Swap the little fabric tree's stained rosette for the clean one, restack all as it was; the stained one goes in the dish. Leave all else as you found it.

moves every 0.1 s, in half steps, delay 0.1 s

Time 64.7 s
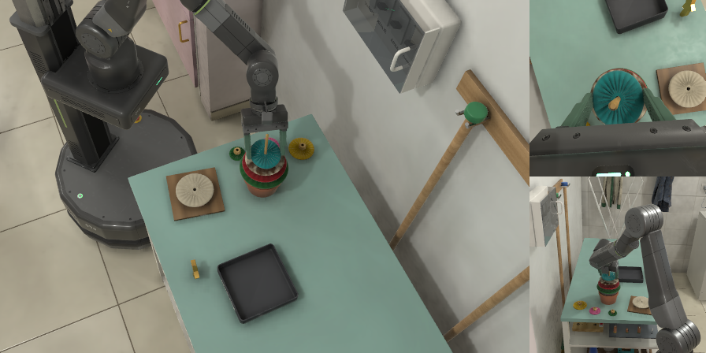C561 R512829446508589456402500482075e448720512

hold
hold
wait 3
R497484501
R499464502
R499440502
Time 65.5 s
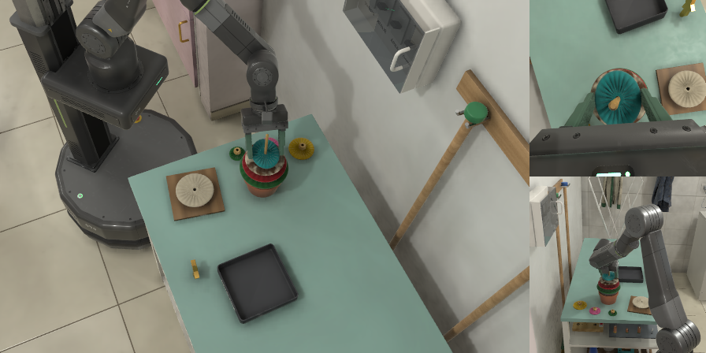C561 R512828446508589456402500482070e448719513

R497426501
R497416501
R499420502
R499436502
R498456499
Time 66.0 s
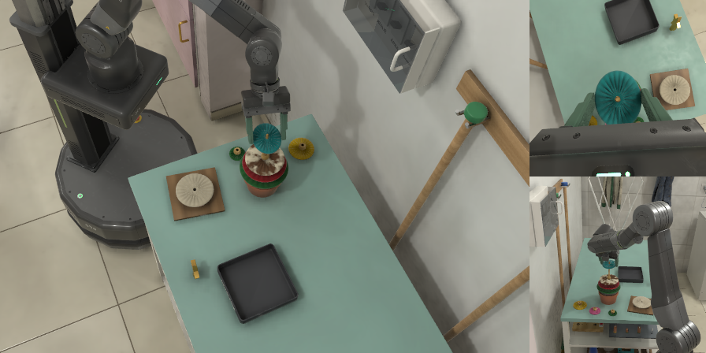C561 R512809446509589456402501482070e439715517

R498476499
hold
R499498502
hold
R496500498
R485500484498502499500
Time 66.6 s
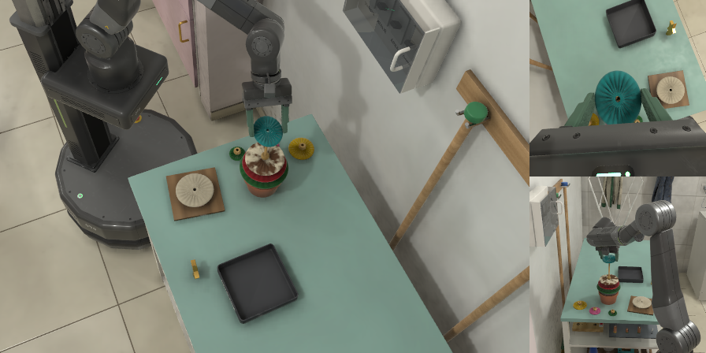C561 R512803446508589456402500482070e437714518

R472498466498504499500
R452498443500508500500
R438498426500510500500
R432504416500510500500
R432508416500510500500
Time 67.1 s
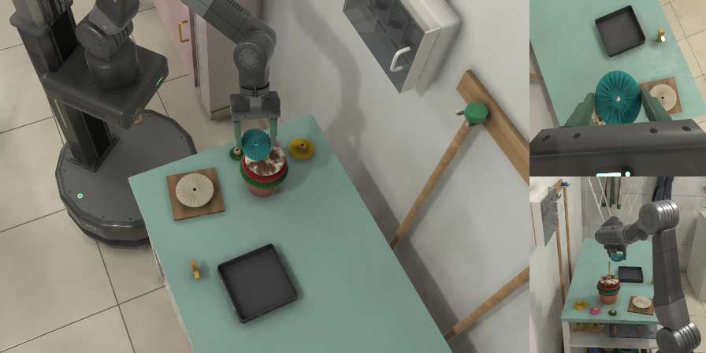C561 R503804434506589455401501487070e435714514

R433520419499512502500
R436536422499512502500
R444554428498512499500
R448566437498510499500
R457580450
